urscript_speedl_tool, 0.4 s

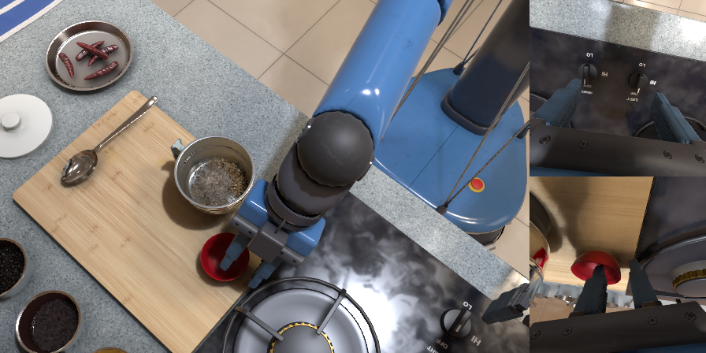R -11 628 146, -42 84 -34, 84 22 -49, 32. L 316 566 48, 0 100 0, 76 0 -65, 94. Camera 1580, 2 92 40, 100 -3 0

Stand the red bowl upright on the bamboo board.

speedl(in_tool([-0.039, 0.012, -0.126, 0.00, 0.00, 0.00]), a=5) # right
rq_move(167) # right
speedl(in_tool([0.000, 0.000, 0.000, 0.00, 0.00, 0.00]), a=5) # left
rq_move(0) # left
